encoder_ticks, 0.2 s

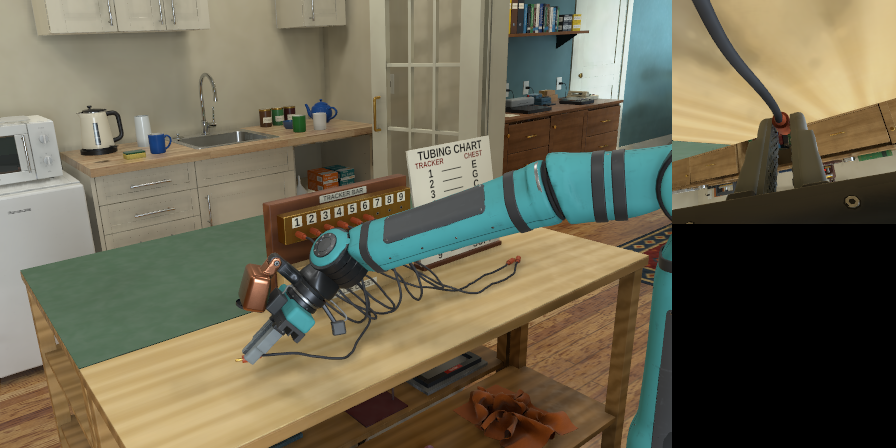R joints 35 -5 118 52 41 -77, 646 -272 60, 73 11 -67, -15 99 0, 12. Base. Camera 610 638 568, -13 -95 -30, -99 14 -4
2448,1988,3396,2639,2510,1175,12,0,0,2048

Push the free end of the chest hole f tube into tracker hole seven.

2473,1924,3376,2529,2506,1355,0,0,0,2048
